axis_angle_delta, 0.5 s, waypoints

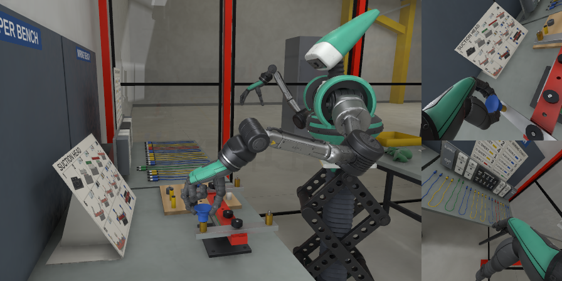R 377 -481 304, 0 0 -100, 100 0 0, 96, tips 15 -12 123, 21 106 124, 4 106 125, -13 107 122, -28 104 102. L 423 662 150, 6 3 -100, -99 12 -6, 25, tips 16 -26 123, 24 -67 125, 6 -66 125, -10 -42 56, -22 -41 51. Base. Camera 279 1348 463, 18 -96 -20, -98 -18 1

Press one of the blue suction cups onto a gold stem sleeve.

right position: 0.0 0.0 0.0; thumb: 0.0 0.0 0.0
left position: -0.1 0.0 -0.4; gripper: 1.1; thumb: 0.1 -1.7 -0.5; index: -0.2 1.1 -0.3; middle: 0.0 0.8 -0.2; ring: 0.0 -0.1 0.0; little: 0.0 0.0 0.0
base: 0.0 0.0 0.0
